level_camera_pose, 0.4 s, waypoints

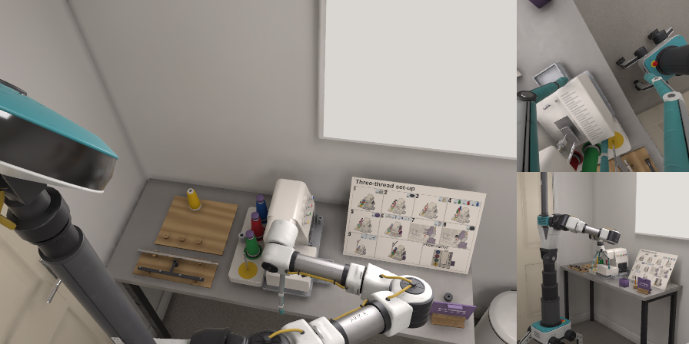R -32 1413 694, 1 100 1, -96 1 -29, 167, tips 0 -82 199, 84 48 200, -77 49 198. Base. Camera 2281, -7 77 64, 100 9 0
R492853424501600501404501471167t500500500i500500500m500500500 B500500500

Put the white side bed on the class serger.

R492856424502600500404502472152t500509502i499499500m511487504 B500501500
